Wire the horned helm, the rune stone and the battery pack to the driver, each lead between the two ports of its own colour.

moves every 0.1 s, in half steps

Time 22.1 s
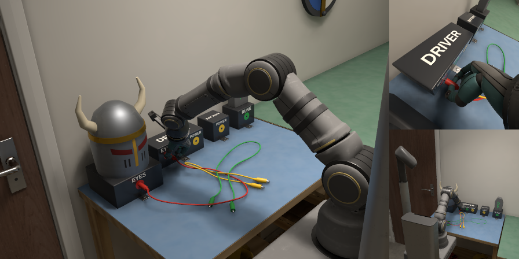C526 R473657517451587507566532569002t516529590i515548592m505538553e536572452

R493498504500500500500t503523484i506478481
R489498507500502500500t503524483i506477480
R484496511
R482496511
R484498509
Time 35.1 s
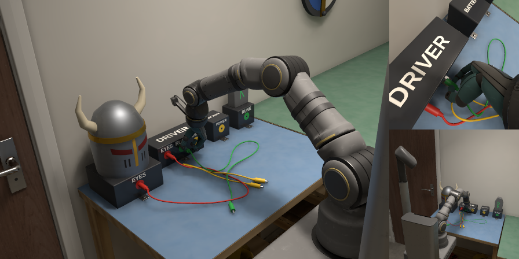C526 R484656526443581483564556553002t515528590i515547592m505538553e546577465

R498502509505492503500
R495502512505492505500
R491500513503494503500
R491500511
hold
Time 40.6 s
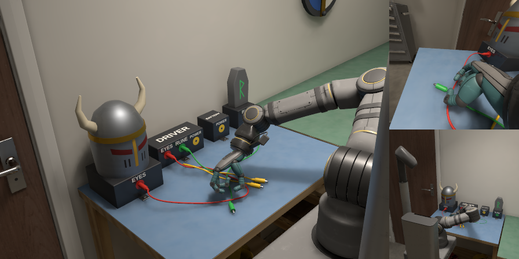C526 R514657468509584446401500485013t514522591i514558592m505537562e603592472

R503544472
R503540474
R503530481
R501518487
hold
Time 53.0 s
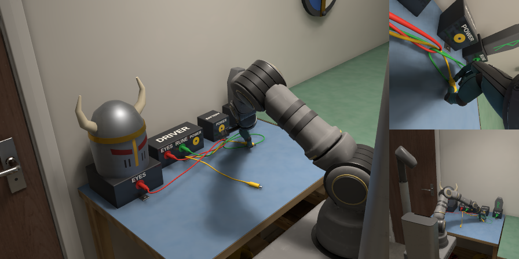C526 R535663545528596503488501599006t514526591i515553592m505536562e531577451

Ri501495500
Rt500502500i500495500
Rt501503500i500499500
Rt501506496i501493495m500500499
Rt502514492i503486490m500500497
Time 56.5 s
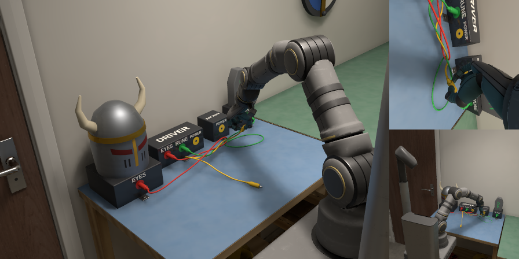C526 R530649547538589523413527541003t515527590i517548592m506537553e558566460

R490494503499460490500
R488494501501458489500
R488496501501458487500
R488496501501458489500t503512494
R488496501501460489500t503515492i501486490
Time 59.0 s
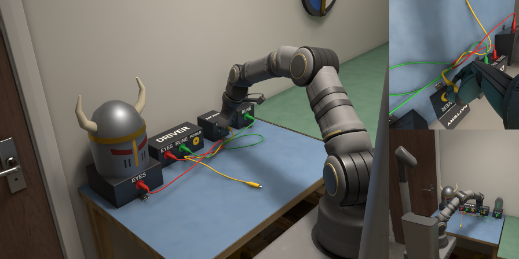C526 R517650552503572569438555444003t517527591i515547592m506538552e563575469

R491504505
hold
hold
hold
R498500501500498500500
Rt499512494
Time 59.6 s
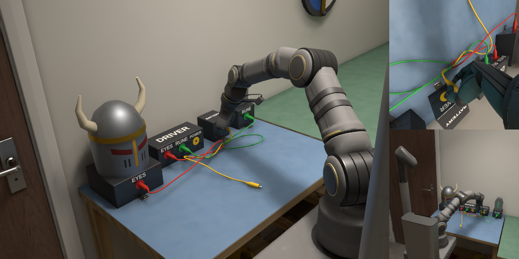C526 R516650552502572569439556444003t517527591i515547592m506538552e563576470

hold
hold
hold
hold
hold
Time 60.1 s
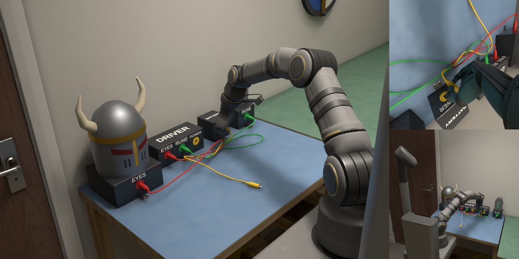C526 R516650552501572569440556443003t515527591i515547592m506538552e563576470

hold
hold
hold
hold
hold
R516498489
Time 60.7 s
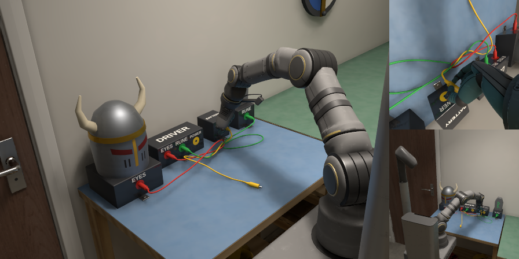C526 R516650552501572569440556443003t515527591i515547592m506538552e563576470

R532498479498502501500
R549498468489512507500
R556502462478524512500
R560506461468532519500t500513493i503488491e536480486
R556512462465536524500t500515491i503486489
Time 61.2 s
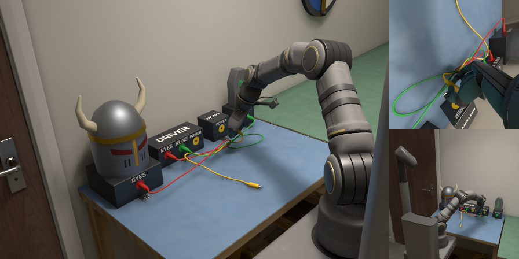C526 R527651544504581559427543446003t515527591i515547592m506538552e569570467

R551518465466536526500t501517490i504484488
R546522471468538527500t501520488i504482486
R537526477469538529500t502522486i505480484
R531528483471538531500t502524484i505479481
R522532490473534530500
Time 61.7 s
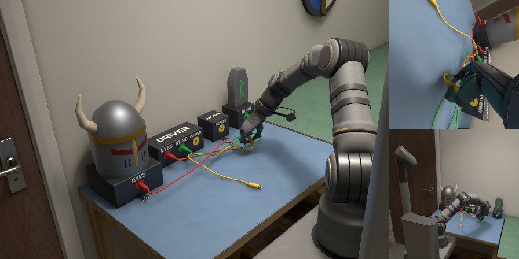C526 R535657538499593537408513464003t515527591i516547592m506538552e578571467

R515534496479530529500
R509532502486520518500
R503526503494510510500
R499518504
R499512504t502522485i505479483
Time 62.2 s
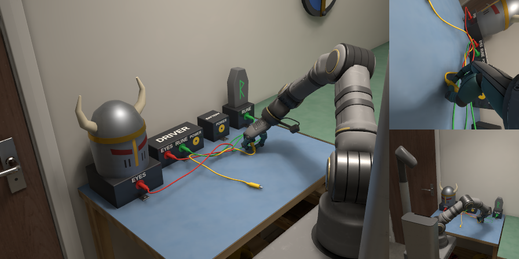C526 R537663538492595530403500475002t515528591i516547592m506538552e583575470

R499508504t501518488i504483487
Rt500513492i503486490m500500499
Rt499511494i502489493
Rt500513492i503487491
hold
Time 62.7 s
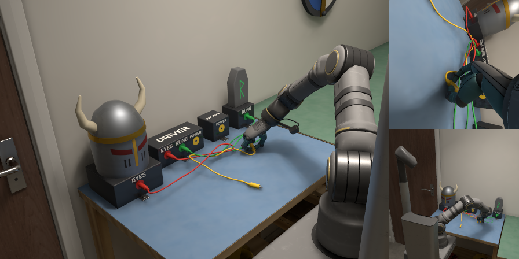C526 R537664538492595530403500475003t515528591i517547592m506538551e583576470

Rm500500501
Rt500513493
Rt500511494i503489492
hold
hold
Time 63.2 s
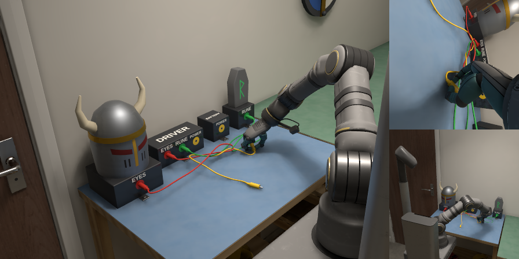C526 R537664538492595530403500475003t515527590i515547592m506538552e583576470

R498502501507500502500t499508496i502491495
R500504500516500504500t499506497i502493496
R500504500524500506500t499504498i501495497
R500504500529500507500t499503499i500496498m500499501
R500506500531500508500
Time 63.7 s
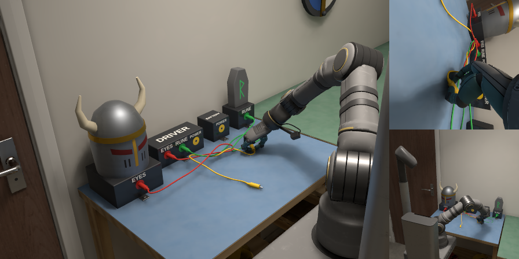C526 R536664539489589544403500475004t514526591i516547592m506538553e587575469

R500506500531498508500m500499501
R502506499529498507500m500500502
R500504500522500506500t500503499i500497499
R500502500514500505500i501497499m500500502
R500502500507500502500e528516496
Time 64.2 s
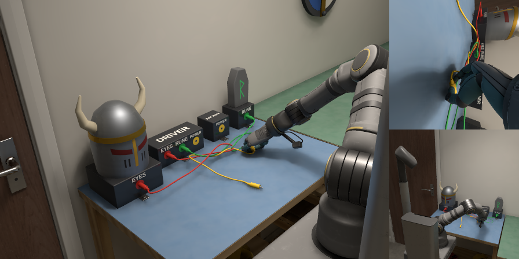C526 R536664539485580559403500475004t513526591i516548592m506537555e597577466

Rt501503499m500499502
Ri500498499
Rt501502499m500500502
R500502500501500502500e513510501
Re513510501
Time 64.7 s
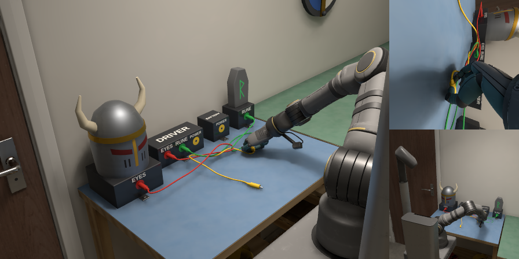C526 R536664539484579559403500475004t514526591i515548592m506537557e599578466

Rm500500501
hold
hold
R499500502t501508496i501493496
Rt502516492i503485491
Rt504524485i505479484m500500498
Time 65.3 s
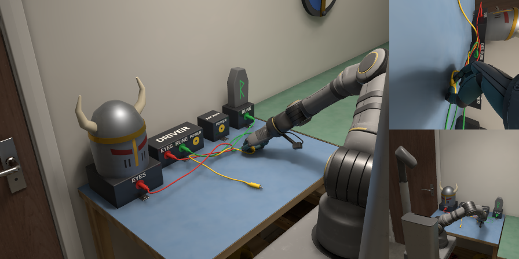C526 R536664539484579560403500475003t514526590i515548592m506537558e601579466

Rt504523486i505480485
Rt503519489i504483488m500500497
Rt502515492i503487492
Rt501513493i502489493m500500498
Rm500500498
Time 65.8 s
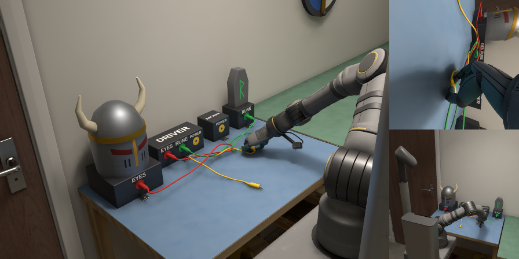C526 R536664539484579559403500475003t514526591i516547592m506537555e600579466

hold
Rt503515492i501486491m500501499
Rt503517491i501484490m500501499
Rt504519489i502482487
Rt503516491i502485490
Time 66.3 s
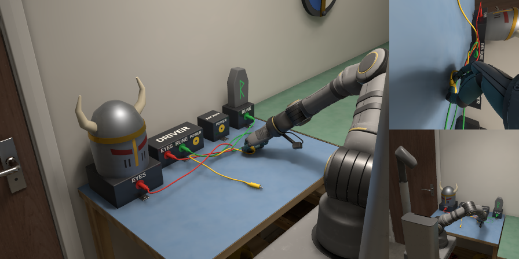C526 R536664539484579559403500475003t513527591i516547592m506538553e600579466

Rt503513494i502487493
Rt503514493i502486492
Rt504516491i503484490
Rt504519489i504482488
Rt504521487i504481486
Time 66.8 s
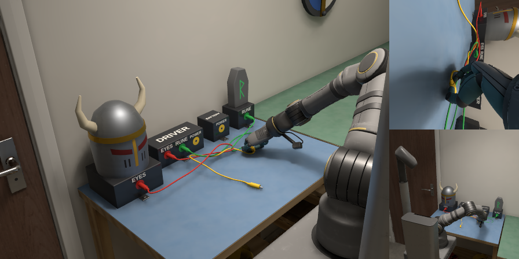C526 R536664539484579559403500475003t513527591i516547592m506538553e600579466

R499500502t505523485i505479484
R499486502t505525482i506478481
R497470503501498496500t504524483i505478482
R489456507504488484500t503521487i504482486m500500499
R483452513506474469500t503517490i503485490m500501498
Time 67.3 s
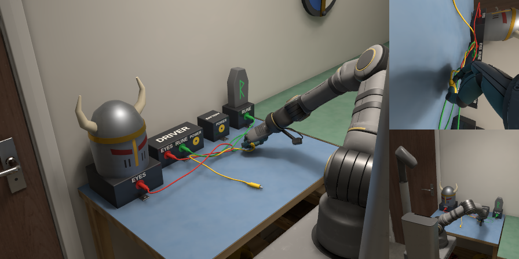C526 R536660540485579560404503473003t513527591i516547592m506538552e598576465

R471454524509466458500t502513493i502488493m500500499
R463460533512462453500t503513493i502488492
R455472541516462452500m500500501
R449482547518464453500
R449494547520466459500t503515491i503486490m500500501
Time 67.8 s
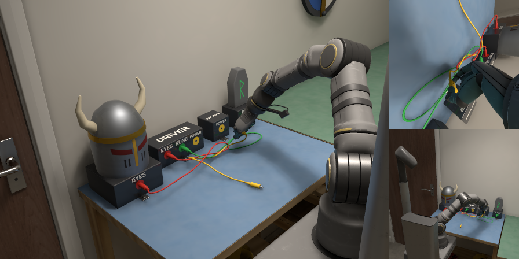C526 R528652547495576565422537450003t514527591i516547592m506538552e577571467

R452502542519470464500t503518490i503484489
R463508533516478475500t503520488i504482487
R473508524510488485500t504522487i505480485
R487506514505494495500
R493502506t503517490i504484488m500500499
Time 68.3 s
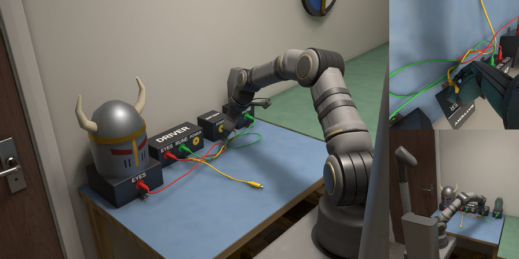C526 R520653554497570571439555444002t514528590i515547592m506538552e567577471

Rt502513494i503487492
R498500501t502512494i503488492
hold
hold
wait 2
R499506504493510491500
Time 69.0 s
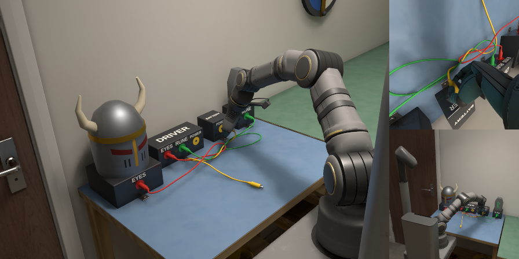C526 R520653555497570572439556443002t514527591i515547592m506538551e567577472

R498512509488520485500
R495514512485524481500
R492510510486522485500
R494506508491514490500
hold
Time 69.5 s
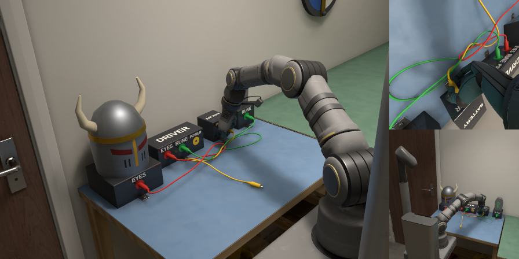C526 R519656557515576564437557447003t513527591i515547592m506538551e559584474

R501500502
hold
R500498500500500500500
R500500500
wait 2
R499500502498500499500
R495500505
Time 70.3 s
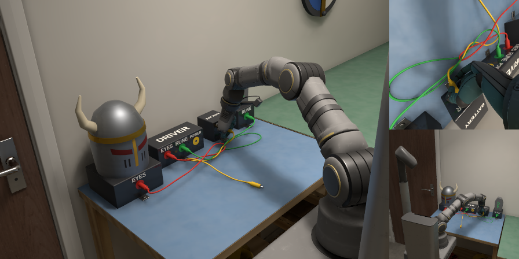C526 R519656557516576563437557447003t513527591i515547592m506538551e558585475

R494500508
R492500508
R492498508
R490498509
Rt501513494i503486491m500500501
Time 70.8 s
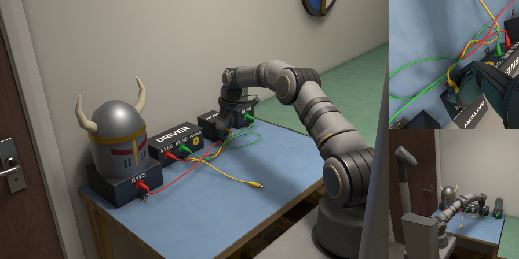C526 R518656558516577562438557446002t513527590i515547592m506538551e556588476

R496498507t502515492i504484488
Rt502518491i504482487
Rt503520489i505481485
R497498503t503522487i505479482
Rt504523485i506477480
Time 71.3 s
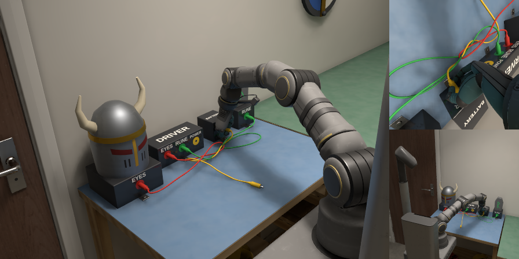C526 R518656559516577562438557446002t513528590i516547592m506538552e556589476

hold
hold
R494498502503504503500
R492498502505510505500
R490498503
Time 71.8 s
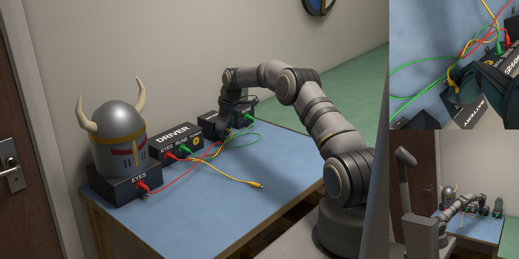C526 R518656559517576563436557448002t513528590i516547593m506538552e556588476

R489498507
R488498509
R489498511
hold
hold
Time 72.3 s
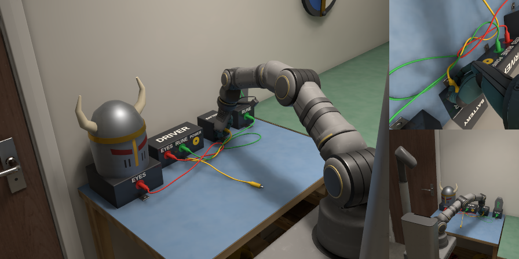C526 R517657559518576563434557450001t514528590i516547592m506538552e556589476

hold
R492494508500498500500t503524485i506477478
R494496508t503524484i506476477
R492494508500496500500
R492496508500498500500
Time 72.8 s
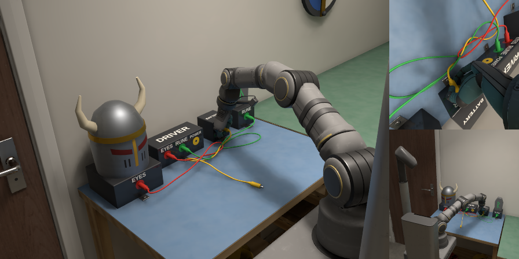C526 R517656560517576563435557449001t514529590i516547592m506538552e555590476

hold
hold
hold
R495498505t501513494i502485490
R499498502500500500500t500500501i500499500
R500500500t500499500i500501500
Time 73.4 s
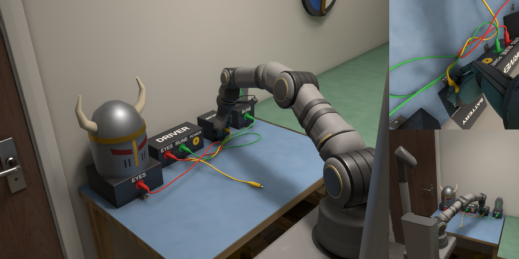C526 R517656560517576563436557449003t514527590i516548593m506538552e555590476

R501500498t500498500i499501500
R501490487t500498499i500501499
R497474474496500499500t500498499i500502499
R495460452481500499500t500492500i499510499m500499504
R496458433462500496500t500495500i498509499m500498506
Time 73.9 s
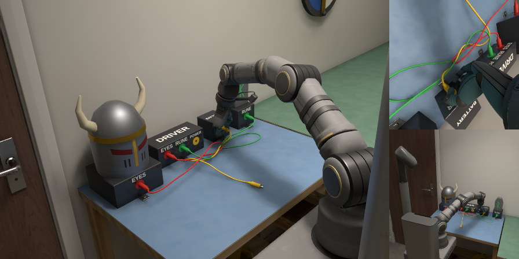C526 R516652554517580558436554445012t514521590i515555592m506537554e556585474

R503460404446498494500t501498501i499506500m500498506
R509464381440498494500m500500505
R516472363442498491500m500501504
R521482357443498491500i500499500
R524494354447498490500
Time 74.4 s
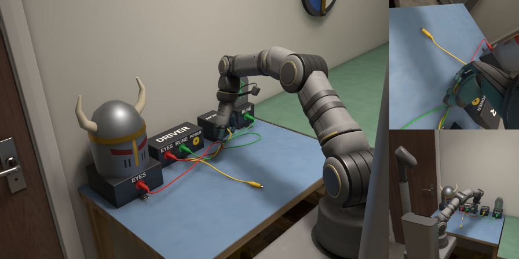C526 R518646529521595525439533428014t514521591i515558592m506537561e558579471

R527502358451498489500
R530512361453498488500m500500501
R530518369455498487500
R530528390455498487500
R526532414459498488500
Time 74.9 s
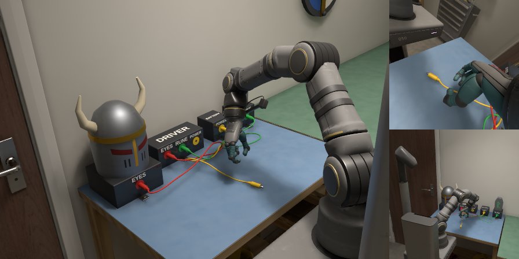C526 R525649498530595492442511419013t515521591i515557592m506537562e562570465

R520532445466498491500
R514526469477500492500
R507516488486500495500
hold
hold
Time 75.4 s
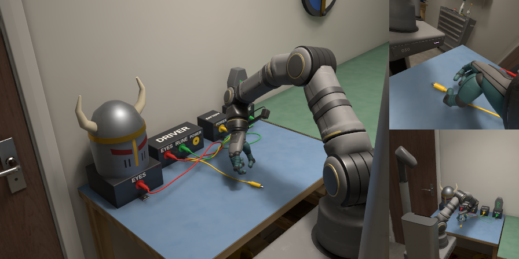C526 R528654490535591476443500418013t515521591i515557592m506537562e561574468

hold
hold
R502500499
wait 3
R504512493500498500500
R511526487500494500500
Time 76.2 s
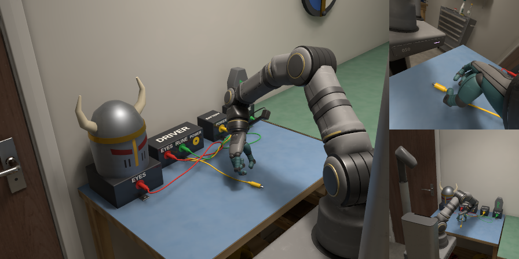C526 R529655489535591476444500417013t515521591i515557592m506537562e562574468

R516540483500492500500
R519546485
R517542487500496500500
R514534490
R509520495
